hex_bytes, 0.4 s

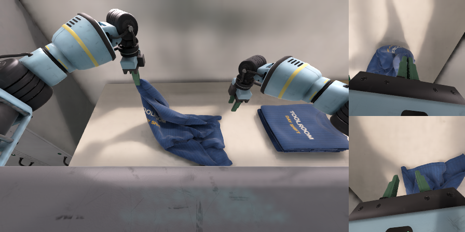R 285 488 449, 0 100 0, 0 0 -100, 44. L -156 360 466, 1 100 -1, -1 1 100, 4. Base. Head 0 52. Camera 1432, 0 79 62, 100 0 0

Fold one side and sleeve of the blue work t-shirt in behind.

717759AAD7F281B7FF99E800800800800800800FFF800800800800800
